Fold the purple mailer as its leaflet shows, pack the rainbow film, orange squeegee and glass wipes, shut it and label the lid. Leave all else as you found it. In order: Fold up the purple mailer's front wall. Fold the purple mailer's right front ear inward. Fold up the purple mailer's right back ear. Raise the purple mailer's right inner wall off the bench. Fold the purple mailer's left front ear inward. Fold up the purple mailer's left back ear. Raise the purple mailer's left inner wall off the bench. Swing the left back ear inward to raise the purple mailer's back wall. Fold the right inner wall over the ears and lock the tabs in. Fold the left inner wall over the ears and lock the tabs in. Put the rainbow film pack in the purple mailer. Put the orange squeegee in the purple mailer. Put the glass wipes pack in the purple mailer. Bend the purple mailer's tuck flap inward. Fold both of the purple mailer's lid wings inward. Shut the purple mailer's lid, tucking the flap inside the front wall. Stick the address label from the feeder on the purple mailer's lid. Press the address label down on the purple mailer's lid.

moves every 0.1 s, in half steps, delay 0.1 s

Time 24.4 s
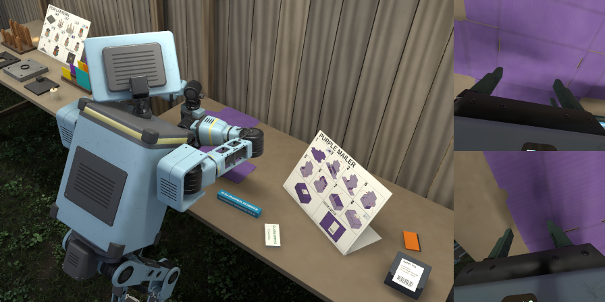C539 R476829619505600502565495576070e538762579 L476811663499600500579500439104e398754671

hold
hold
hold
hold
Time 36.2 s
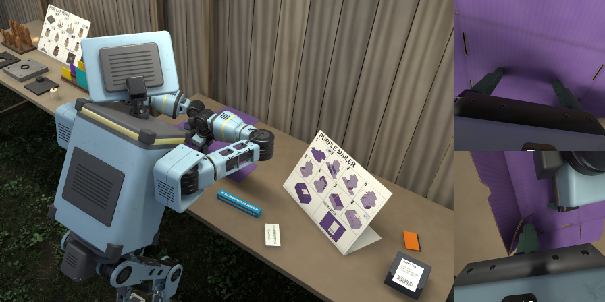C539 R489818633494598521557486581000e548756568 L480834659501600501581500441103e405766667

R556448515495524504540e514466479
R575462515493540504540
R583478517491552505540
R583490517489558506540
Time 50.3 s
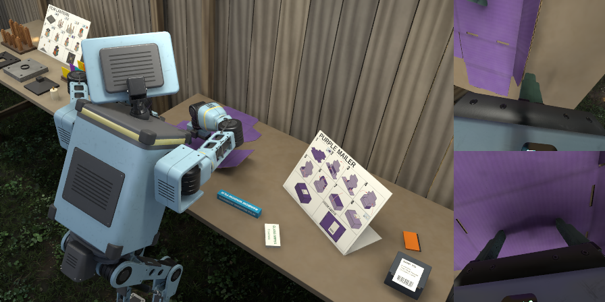C539 R484834659500600500582500443104e519761593 L427817652510598514444517419000e349756669

R501524497 L504562513487506481500
L505552528487504481500
L511526539491502486500
R501526497 L524502553494500494500
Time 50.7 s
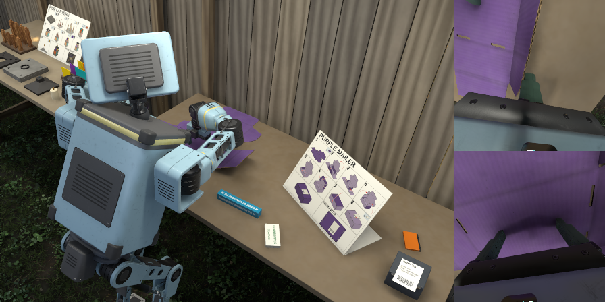C539 R484834659500600501582500443104e519761592 L428826654521598507443518420000e343761666

L540472552e527482512
L556462536
L568468515
L574482488
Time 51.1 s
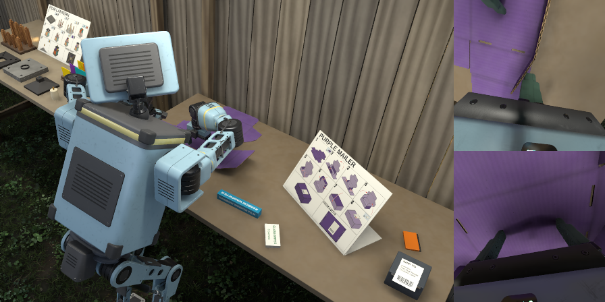C539 R484834659500600500582500443104e519761592 L436822664524597504444517419000e347759668

L572490468
L554502455
L539504451e547502508
L523484473e525490504
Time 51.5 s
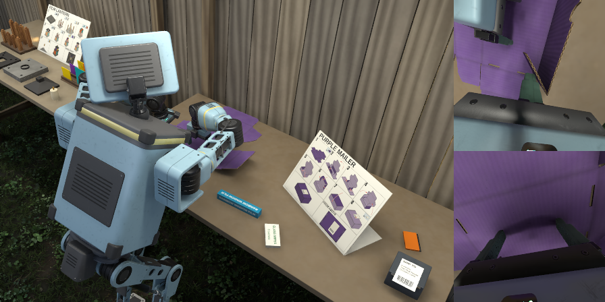C539 R484834659500600500582500443104e519761593 L450820658523597504444517419000e362759672

L510458505500498500500e507476502
L502446537498486501500e494472500
L495448563494474502540e485474499
L489464582491458505540e487480498
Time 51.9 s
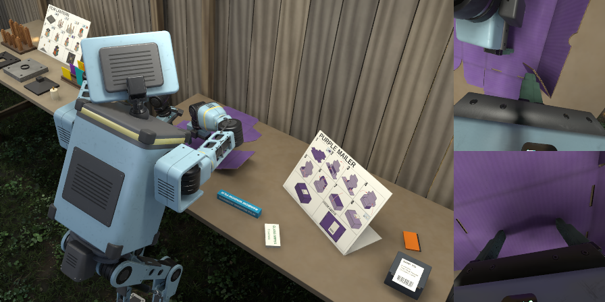C539 R484834659500600500582500443104e519761593 L453812658523597505447517417000e365755673

L485480589490446508540
L489490588490442508540
L494498582490440508538
L504508570489440506500
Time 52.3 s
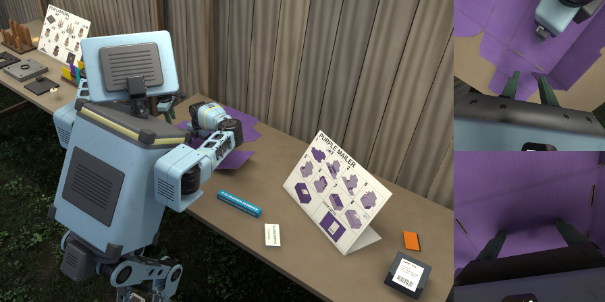C539 R484834659500600500582500443104e519761592 L450806675517598505481509402046e364752672

L516520560489440506500
L520528553490440508500e546504504
L523530549490440508500e549502503
L523528549490442508500
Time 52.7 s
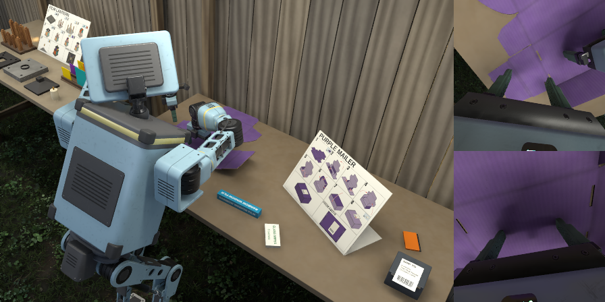C539 R484834659500600500582500443104e519761592 L452810689510600503526500403070e371753673

L522530547490442508500
L522532547491442505500
L521538546491448505500
L520550540493464504500
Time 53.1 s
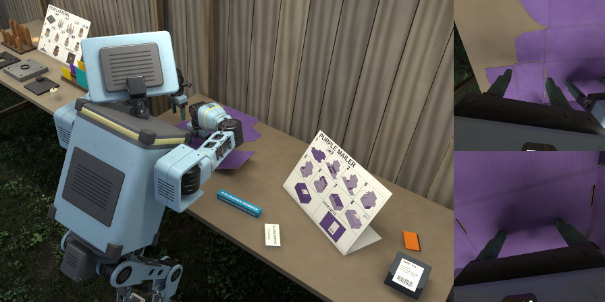C539 R484834659500600500582500443104e519761593 L457816699504600497565495425070e383756673

L517564532497478503500
L512568523
L509564514e523524492
L505546509
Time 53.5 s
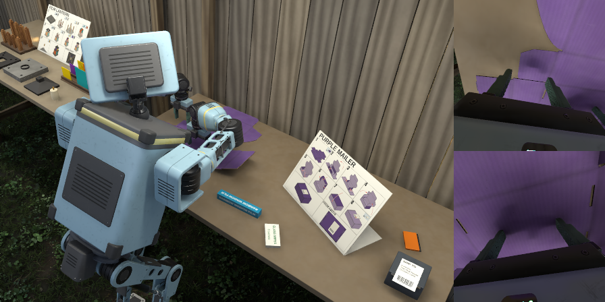C539 R484834659500600500582500443104e519761593 L460828705502600494579495439070e393763671

L503528503
L501514502
hold
hold
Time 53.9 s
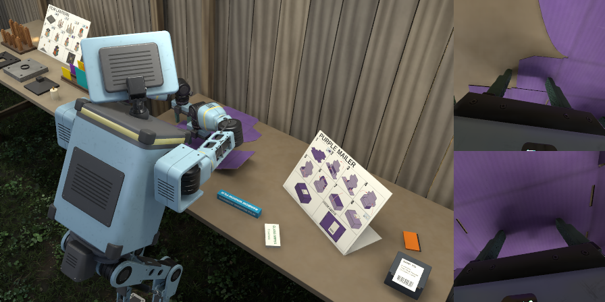C539 R484834659501600500582500443104e519761593 L461834706502600495579495439070e395765671

L508510497
R501528497 L515508495
L520508491
L518508492
